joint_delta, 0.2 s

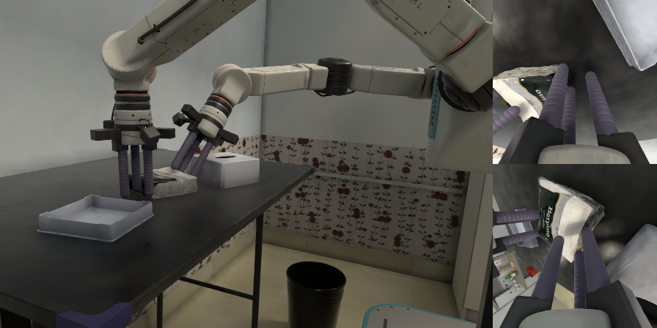R joints 94 -17 79 53 89 54 10, 633 388 790, 18 56 -81, 71 -64 -29, 35. L joints 133 34 1 74 135 68 134, 656 508 768, -2 -3 -100, 30 95 -3, 34. Torso joints 557. Camera 191 1028 953, 40 -90 -18, -91 -42 4

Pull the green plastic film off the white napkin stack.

R490494507491507494484499 L499501506502507504501499
